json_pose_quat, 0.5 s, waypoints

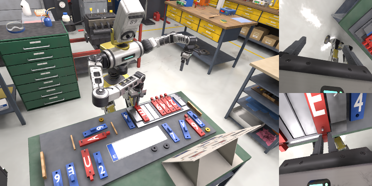R 299 -82 49, 0 -7 -100, -25 -97 7, 14. L 319 399 184, 0 0 -100, 24 -97 0, 110. Base. Camera 930 -695 860, -54 55 -63, 67 74 7
{"right": {"position": [0.299, -0.082, 0.049], "rotation": [0.036, 0.992, -0.124, 0.004], "gripper": 0.014}, "left": {"position": [0.319, 0.399, 0.184], "rotation": [0.001, 0.992, 0.123, -0.001], "gripper": 0.110}, "base": [0.000, 0.000, 0.000]}

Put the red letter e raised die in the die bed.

{"right": {"position": [0.297, -0.080, 0.048], "rotation": [0.013, 0.992, -0.127, 0.002], "gripper": 0.000}}
